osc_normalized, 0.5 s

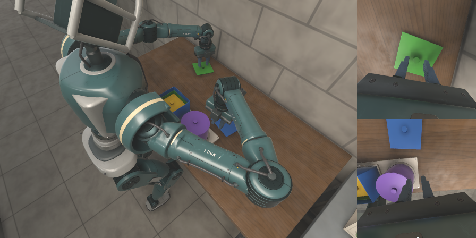R 311 -262 163, 0 0 -100, 13 -99 0, 24. L 619 143 36, 0 0 -100, 95 -31 0, 37. Base. Camera -61 -502 811, 34 45 -83, 78 -62 -2

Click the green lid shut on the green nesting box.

[0.000, 0.000, 0.000, 0.000, 0.000, 0.000, 0.56, 0.002, -0.001, -0.057, 0.000, 0.000, 0.000, 0.78, 0.000, 0.000, 0.000]
